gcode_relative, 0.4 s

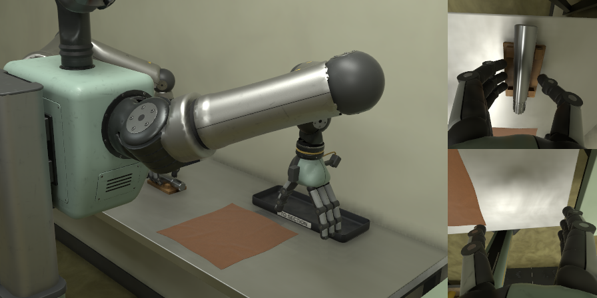R 417 -304 175, -1 1 -100, -2 -100 -1, 126, tips 0 -75 145, 23 74 147, 0 74 147, -23 74 147. L 544 361 36, 1 0 -100, 100 -4 1, 52, tips 0 36 145, 23 -34 147, 0 -34 147, -23 -34 147. Base. Camera -534 -1041 759, 65 68 -34, 73 -69 1

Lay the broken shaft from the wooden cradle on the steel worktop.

T2 G91 G1 X-0.1 Y-0.4 Z-5.1 A0.0 B0.0 C0.0 S46.8
T2 M100 (thumb) 0.0 -4.0 -0.1
T2 M100 (index) 0.0 4.3 0.0
T2 M100 (middle) 0.0 4.3 -0.1
T2 M100 (ring) 0.0 3.3 -0.1
